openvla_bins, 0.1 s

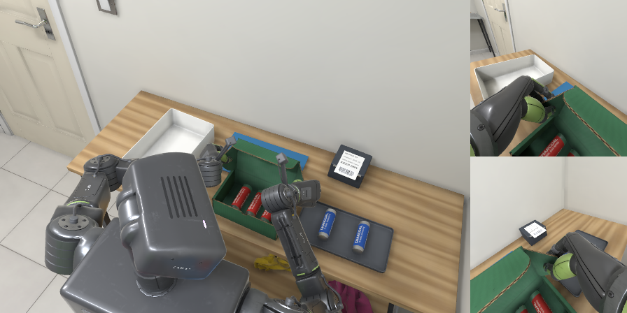R 203 86 1192, -4 -3 100, 100 -1 4, 0, tips 11 40 123, 19 51 125, 1 53 124, -10 43 56, -22 42 51. L -26 4 1262, 52 16 84, 63 58 -51, 0, tips 16 -39 124, 27 -51 125, 2 -50 124, -10 -42 56, -22 -42 51. Base. Camera 1114, 2 -66 -75

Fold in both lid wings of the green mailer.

127 128 128 129 131 132 0 128 128 128 128 128 128 128 128 128 128 128 128 128 128 128 128 128 127 128 124 124 0 128 128 128 128 128 128 128 128 128 128 128 128 128 128 128 128 128 128
